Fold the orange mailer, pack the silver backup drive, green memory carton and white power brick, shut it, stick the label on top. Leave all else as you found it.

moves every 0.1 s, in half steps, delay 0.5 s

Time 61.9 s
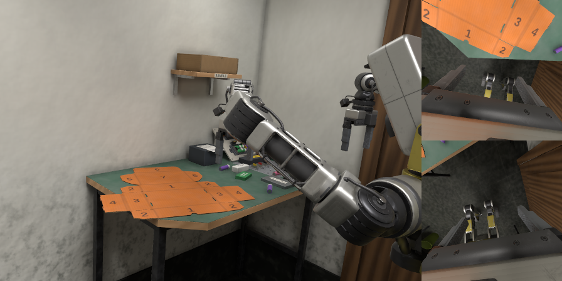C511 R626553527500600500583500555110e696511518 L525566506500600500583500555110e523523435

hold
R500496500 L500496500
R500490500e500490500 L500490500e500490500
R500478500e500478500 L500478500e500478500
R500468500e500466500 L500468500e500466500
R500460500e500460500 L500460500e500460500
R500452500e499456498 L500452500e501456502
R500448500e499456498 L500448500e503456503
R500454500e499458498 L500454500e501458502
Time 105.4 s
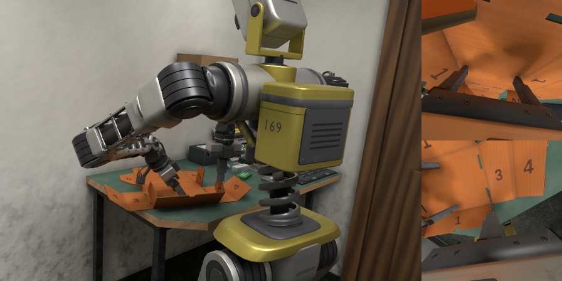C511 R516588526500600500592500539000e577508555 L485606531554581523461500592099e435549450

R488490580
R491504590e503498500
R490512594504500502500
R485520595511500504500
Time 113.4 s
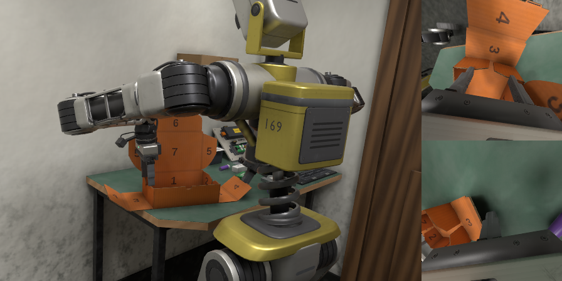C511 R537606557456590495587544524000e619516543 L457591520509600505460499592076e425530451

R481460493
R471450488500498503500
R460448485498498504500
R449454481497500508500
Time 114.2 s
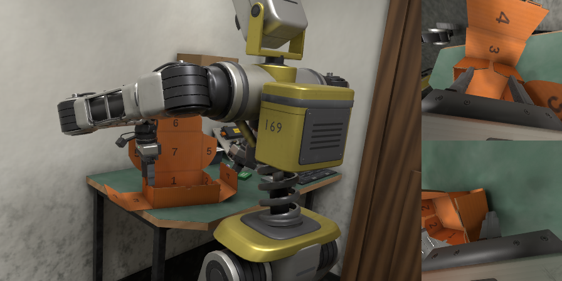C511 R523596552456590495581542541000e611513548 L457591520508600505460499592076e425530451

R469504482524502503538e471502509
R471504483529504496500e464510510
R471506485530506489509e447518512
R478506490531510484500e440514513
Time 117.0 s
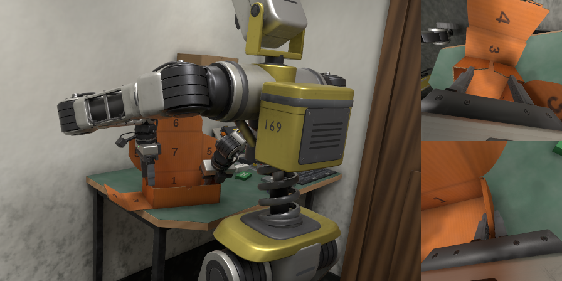C511 R507602545477582553592500539012e573525553 L457591520509600505460499592075e425530451

R500534503
R500536503500498500500
R500534503
R500532503
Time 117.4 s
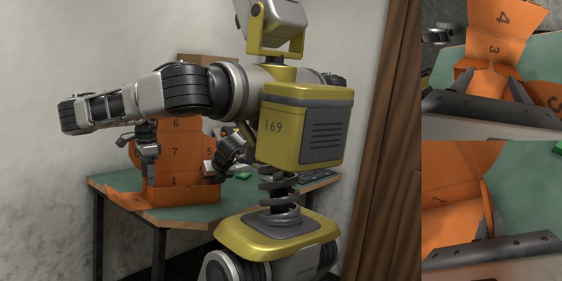C511 R507603545477581554592500539010e572526552 L457591520509600505460499592075e425530451

hold
L500520500
hold
hold
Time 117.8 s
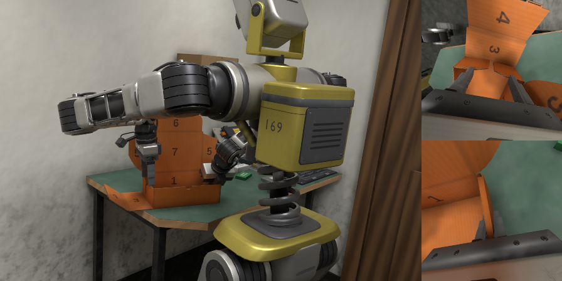C511 R507605545477581554592500539010e572527552 L457591520509600505460499592076e425530451

R498524504501498502500 L502486499499508498500
R500520503500498500500 L497458497500520500500
R500514503 L472456493503542503500
R498508504 L447476480504562505482
R498506504 L434494473504572505500
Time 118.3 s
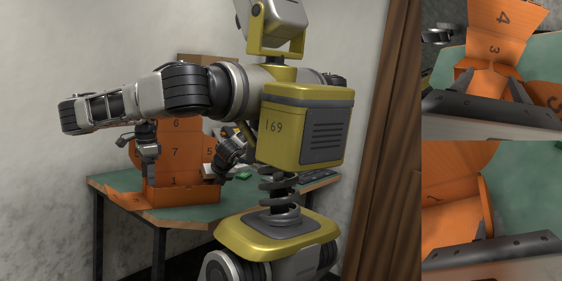C511 R507605545478582553592500539010e572527552 L457592520509600505460499592075e425531451

L431502473505574503479
L430510471508574501500
L431514470510574499480
L432516471509574498500
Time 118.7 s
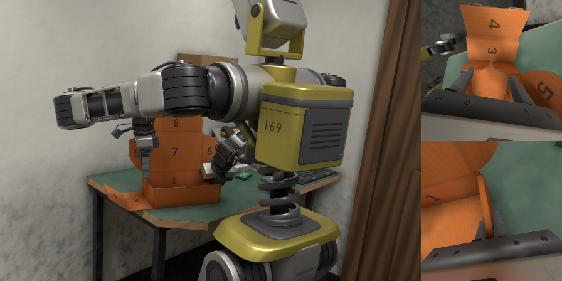C511 R508605545478583552592500539009e572527552 L451584517508600503489498599060e422526448

L434520473510572494482
L442540476518560484500
L456562486524546473500
L480578507536528474500
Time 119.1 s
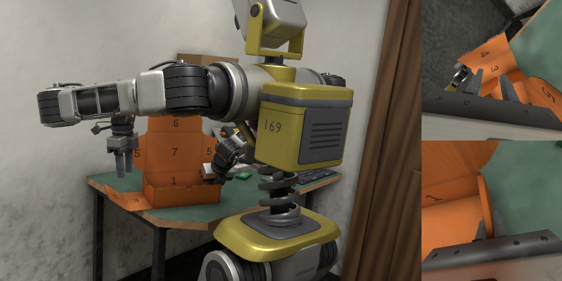C511 R508605545478583551592500539009e573526552 L438586511508600504537493593025e419524440

L504580526541514480500
L522556528529512491500
L534528523515516502500
L540510521509518508500
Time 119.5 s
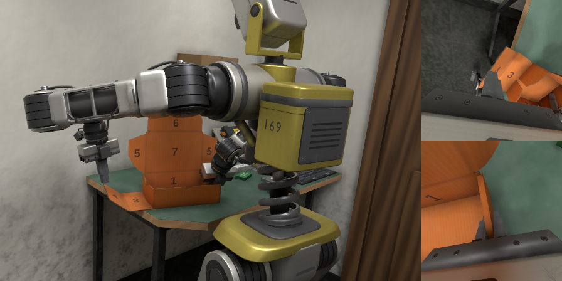C511 R507605545478583551592500539009e573526552 L424594506524596511575474560000e417527429

L551510522507522505500
L557512522505520503500
L556512518503516503500
L551504516498512501500
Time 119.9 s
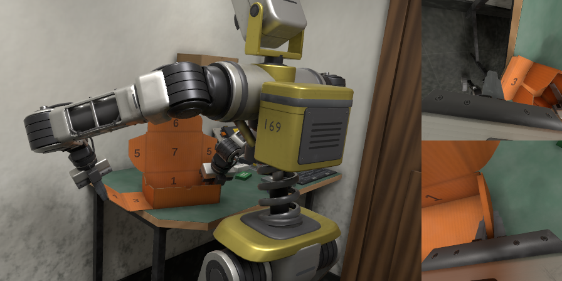C511 R508605545478583552592500539009e573526552 L426605511533590529579457544000e419535427

L543492513
L547476514499504498500
L557460519502504496500
L571452526504506489500
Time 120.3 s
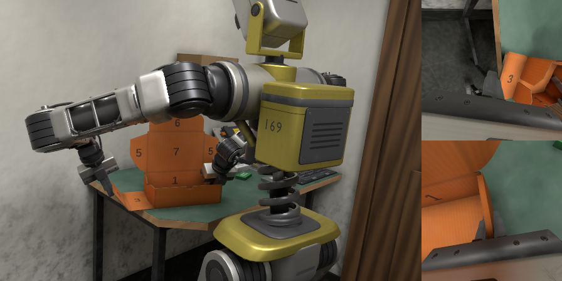C511 R509605545479583552592499539009e573526552 L431602514533589531585457532000e419535428

L558462524504502489500
L559474525504502489500
L559484525506502492520e504500520
L547496520514500504500
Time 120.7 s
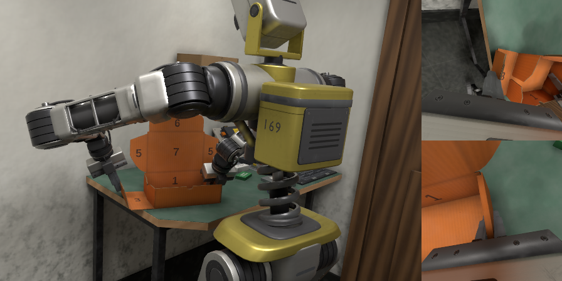C511 R508605545479583552592499539010e573526553 L437597516533590529586459531000e419533429

L533504514520498517531
L529508509518496524500
L529514509512494529509
L529516509508492530500
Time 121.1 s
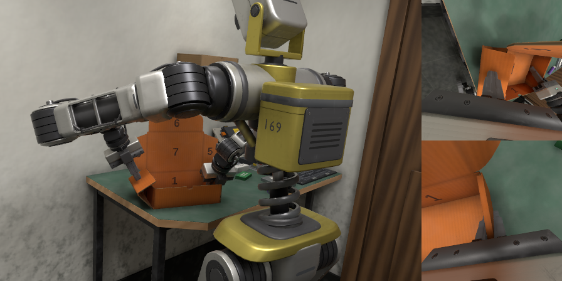C511 R508605545478583552592499539009e573526552 L452589521540586531583452528015e419533434

L522520507506492532500
L517524507505490530500
L511530506505488527497
L507538505508488525500
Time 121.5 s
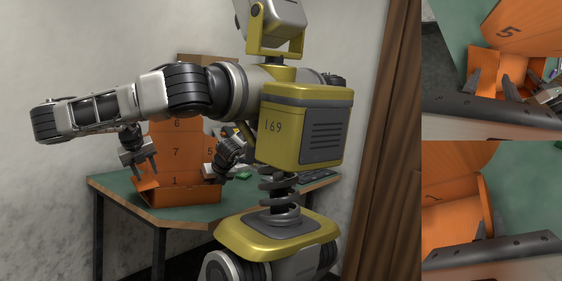C511 R508605545479583552592499539009e573526552 L457588523522588543590465526056e419532433

L505550503510488523500
L505562503508490515494
L503574500504494505489
L502582499
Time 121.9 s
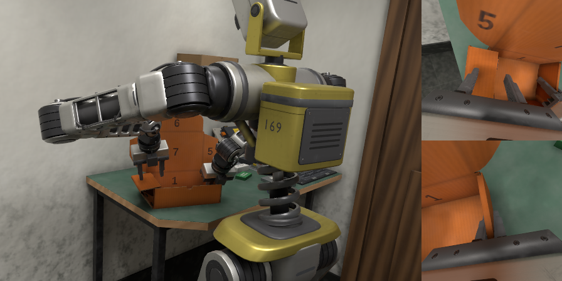C511 R508605545479583552592499539009e573526552 L459589524497588547594486531056e420533438

R495504504499500498500 L497504505497500497500
hold
L501502510501502492504
L499504498
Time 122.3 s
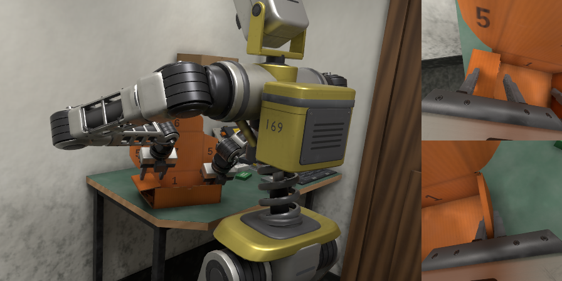C511 R508605545479583552592499539009e573526552 L458590524472579554591505541048e425538443

hold
hold
hold
L496488495498506486500
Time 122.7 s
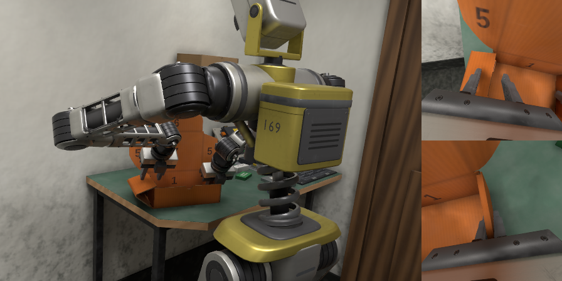C511 R508605545480584550592499539009e573526553 L458591525471580552591506541050e425537444

L492474491493512471500
L488468489492512467500
L487470488494512466500
L482474489494508466500
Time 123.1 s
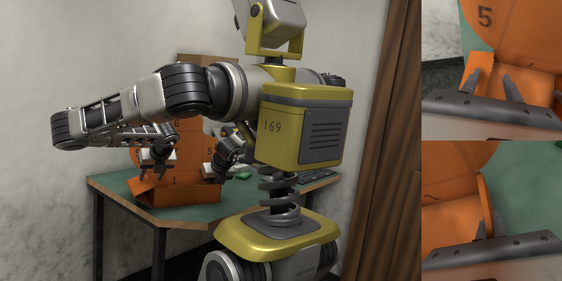C511 R508605545480584550592499539009e573526553 L457591525473580553591505540050e424537443

L479478492492506464500
L478482490492504464500
L475484490492502464500
L470488490492500464500
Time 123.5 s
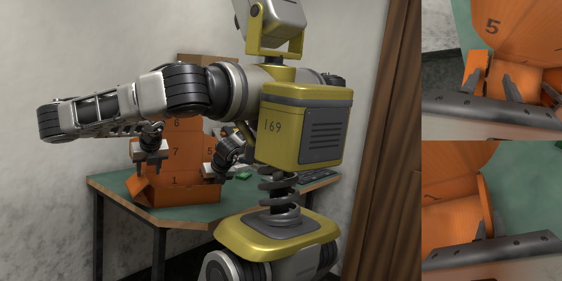C511 R508605545480584550592499539009e573526553 L455585522497587550593485532050e419530434

L464494486490498464500
L457498484490498464500
L453504483490496464500
L453514483491496465500
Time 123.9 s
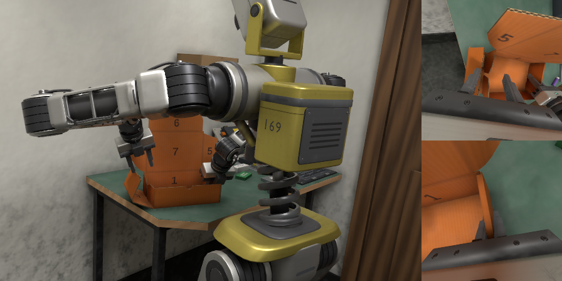C511 R508605545480584550592499539009e573526553 L451581521519587546588465531050e417527428

L460528487491496465500
L475550493494496468500
L487568498496496471500e523552523
L494554500498498480500e523550520
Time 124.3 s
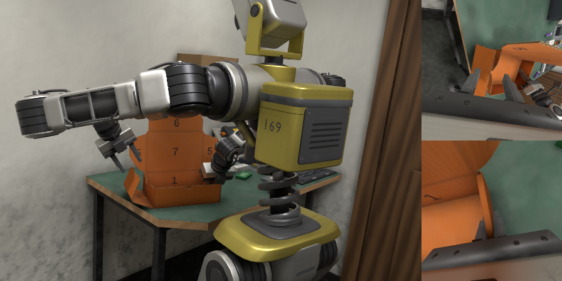C511 R508605545480584550592499539009e573526553 L442579518541582540575445535050e416527424

L497524500
hold
L500500500
hold
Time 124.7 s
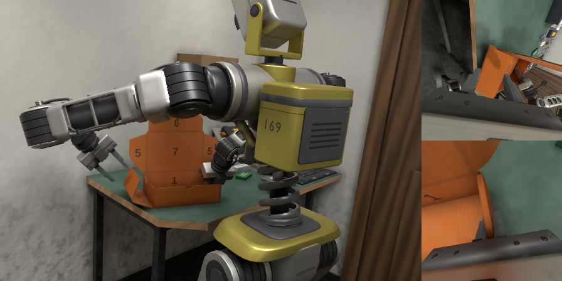C511 R508605545480584550592499539009e573526553 L435587515559571537558430541050e418532425

hold
hold
L502500499
hold
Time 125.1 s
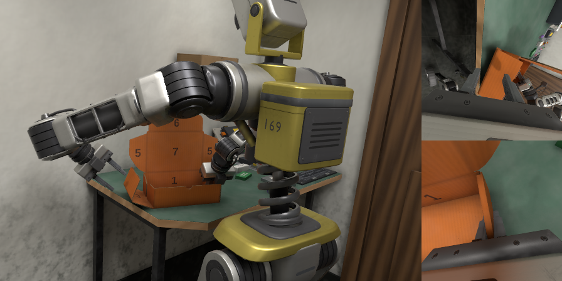C511 R508605545480584550592499539009e573526553 L434592515564567538554426541050e421539428

L500500500499500498500
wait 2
L511518506497496497506
L523532514495494494500
L534532518496494490500
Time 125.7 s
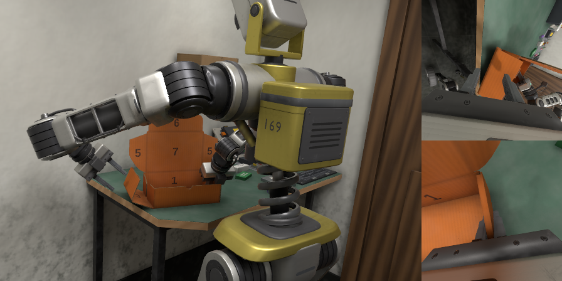C511 R508605545480584550592499539009e573526553 L434592515563568538554427542050e421539427

L538520520499496490500
L540506515502502496500
L539492514505506503500
L536484511509508511500
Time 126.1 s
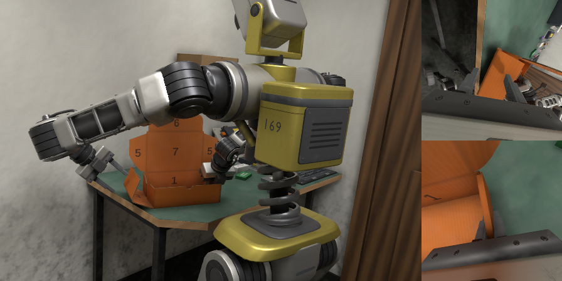C511 R508605545480584550592499539009e573526553 L436594516564567537551426544056e421539428

L533478508512510519500
L532476506512512529500
L533478508512512535500
L535484509513512539500
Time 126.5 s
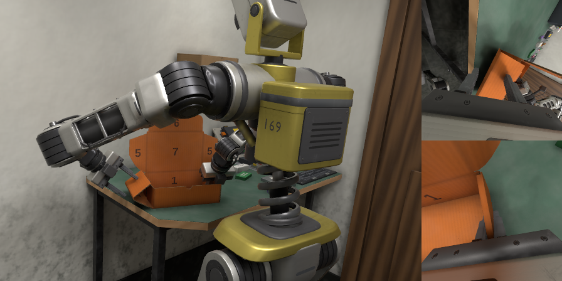C511 R508605545480584550592499539009e573526553 L444597520567564538548424544056e424543431

L535490509514510543500
L533498508513506545500
L529502509509502543500
L519506507504496541500
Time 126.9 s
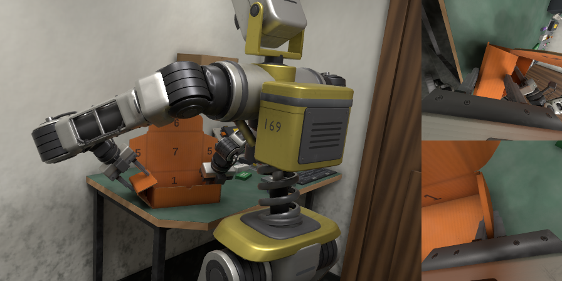C511 R508605545479584550592499539009e573526553 L452592521556573539566432532056e421539429

L507508505503490540500
L501510504503486537500
L498510504503486534500
L500508503503490521500
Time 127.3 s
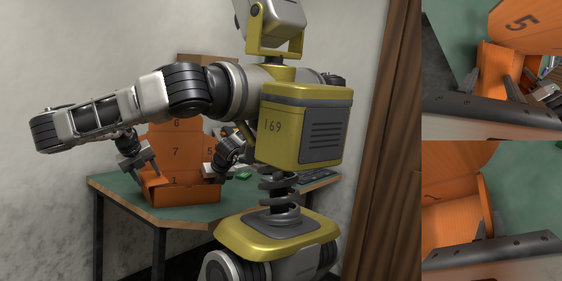C511 R508605545479584550592499539009e573526553 L460591523531584544587456523056e420536431

hold
hold
hold
L497512500502494514497
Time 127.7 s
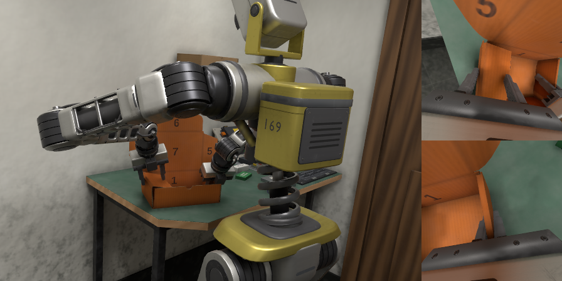C511 R508605545479584550592499539009e573526553 L461593524502588548593481530056e422537437

L496524501508488527494
L497530503510490523500
L496530501509492516495
L490526498
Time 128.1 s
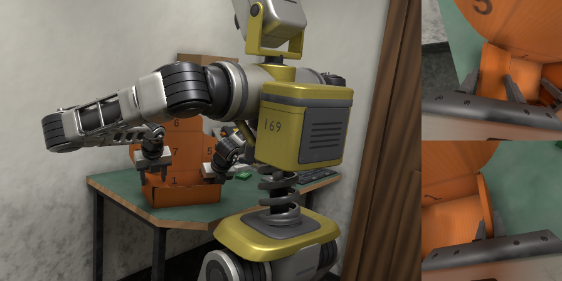C511 R508605545479584550592499539009e573526553 L461593524498588548593484532056e422537438

L488524495501498504486
L485516495
L486508493500500500487
L488504495
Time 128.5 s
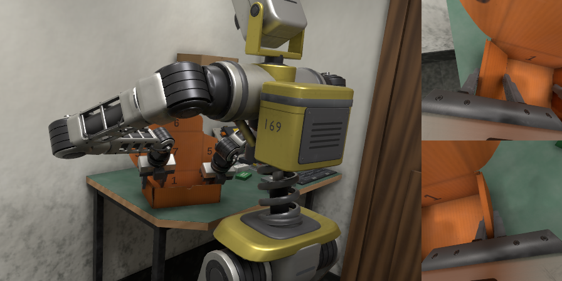C511 R508605545479584550592499539009e573526553 L460599525480583553592497539045e426542440

L490502498
L490502498
hold
R503504503
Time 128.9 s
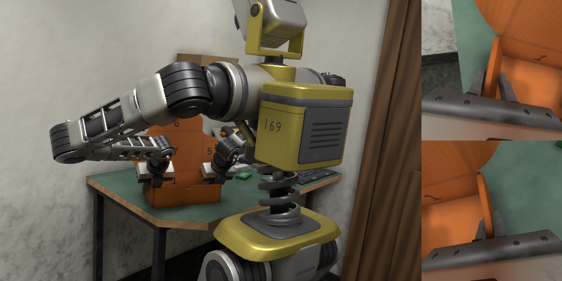C511 R508605545479584550592499539009e573526553 L457602524478582553592499539020e426543439

L493502498498500501489
hold
hold
hold
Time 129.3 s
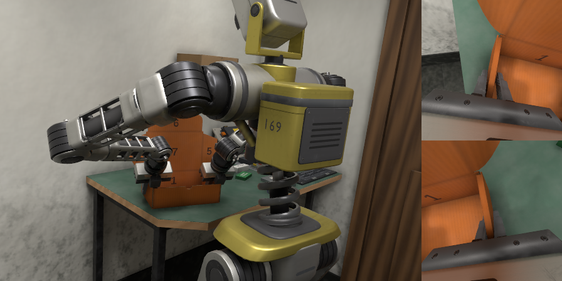C511 R508605545479584550592500539009e573526553 L457602523480582554592497539020e425543437

hold
L497504500498498501497
L497506500
L497514500
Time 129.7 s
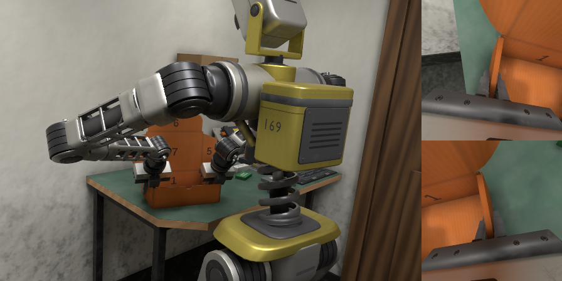C511 R508605545479584550592500539009e573526553 L456602523480582554592498539011e425543437

L498524501
L498534501500500500500
L500540500
L500536500
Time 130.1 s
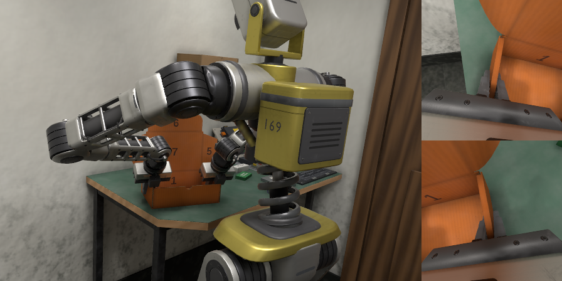C511 R508605545479584550592500539009e573526553 L456602523479582554592498539010e425543437

L500536500500500497500
hold
hold
hold
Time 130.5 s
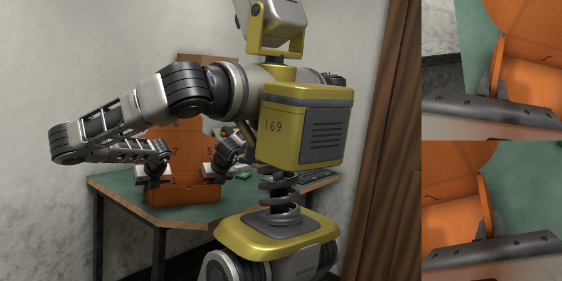C511 R508605545479584550592500539009e573526552 L456604523477581554592499539010e426544437

L500534500
R500498503504500502517 L499520498499502498516
R498486501508500503500 L499498498
R497468500510500505500 L499470498500500497500
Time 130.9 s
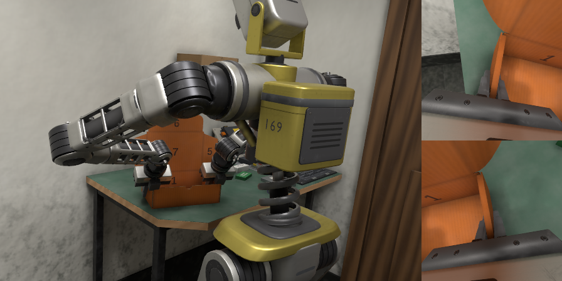C511 R508605545479584550592500539009e573526552 L456605523478581554592499539009e426544437

R497448497 L498444501
R499432498 L499430498
R500428500 L500426500
R517430504497508503500 L491428489496498498500
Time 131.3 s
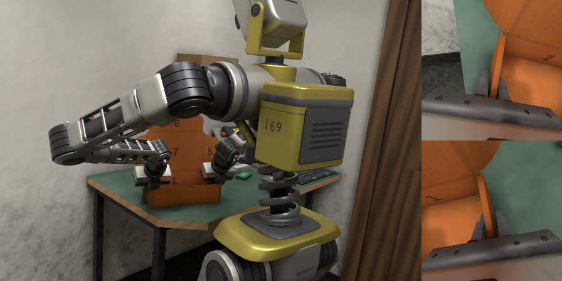C511 R508605545479583551592500539027e573526553 L456605523479582553592499539025e426544437

R546438510491522508500 L474432470490492495500
R565458523486538515500 L456440456481484487503
R571482536479554521500 L442452449470476478500
R571498544476562524500 L434460446463470474505
